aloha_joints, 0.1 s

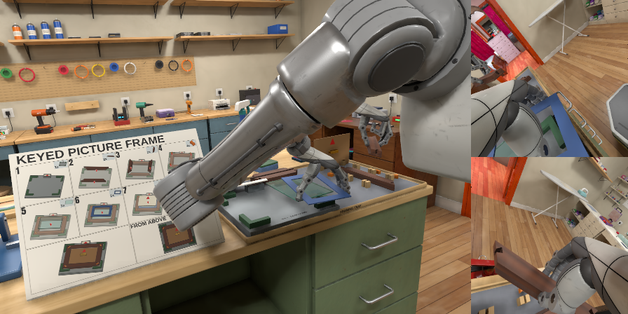R joints 82 60 -97 83 -85 103 -6, 549 -357 988, 0 0 -100, -73 -68 0, 24, tips 15 30 134, 26 70 135, 7 70 135, -11 46 60. L joints 39 35 -55 128 67 -73 -18, 424 -3 917, -1 0 -100, 21 98 0, 104, tips 8 19 128, 25 -120 130, 7 -117 133, -12 -120 127. Torso joints 796. Base. Camera -190 577 1266, 86 -44 -26, -47 -88 -7
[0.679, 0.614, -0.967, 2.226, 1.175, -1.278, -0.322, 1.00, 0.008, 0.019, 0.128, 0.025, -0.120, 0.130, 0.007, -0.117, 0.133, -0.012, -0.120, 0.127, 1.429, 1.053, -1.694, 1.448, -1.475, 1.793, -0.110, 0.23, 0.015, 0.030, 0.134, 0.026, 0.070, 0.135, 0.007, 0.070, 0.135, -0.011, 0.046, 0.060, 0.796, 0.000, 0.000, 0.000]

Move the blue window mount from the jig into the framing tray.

[0.673, 0.567, -0.963, 2.230, 1.064, -1.287, -0.157, 1.00, 0.007, 0.001, 0.132, 0.024, -0.107, 0.134, 0.007, -0.107, 0.135, -0.012, -0.118, 0.128, 1.418, 1.064, -1.674, 1.411, -1.393, 1.816, -0.001, 0.09, 0.019, 0.060, 0.123, 0.024, 0.054, 0.130, 0.006, 0.054, 0.128, -0.011, 0.046, 0.060, 0.796, 0.000, 0.000, 0.000]
